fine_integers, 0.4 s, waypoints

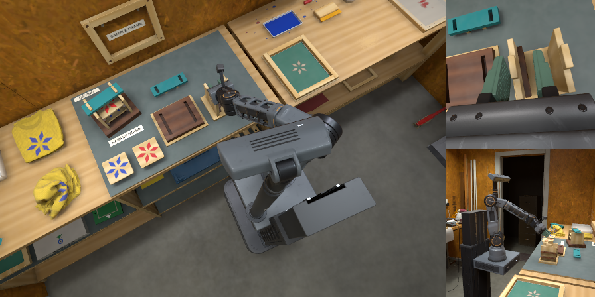R 446 128 211, 82 3 -57, 4 -100 1, 32. Base. Camera -147 311 1168, 33 -10 -94, -39 -92 -3
44565,12772,21145,-27751,-643,-14457,3181,0,0,0

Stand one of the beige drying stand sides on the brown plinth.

45589,14621,16081,-27682,-1568,-13729,3181,0,0,-2
